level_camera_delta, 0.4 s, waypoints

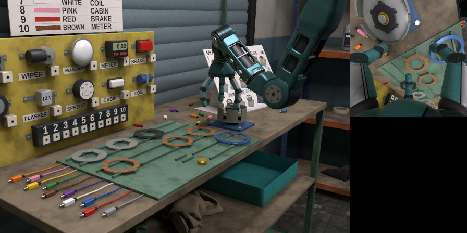R 163 305 1330, -2 100 2, -16 2 -99, 101, tips 0 -59 153, 51 30 153, -51 30 153. Base. Camera 414, 0 26 97, 100 -1 0

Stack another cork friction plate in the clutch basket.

R424537427493444506530t500485500i513507500m487507500 B500500500
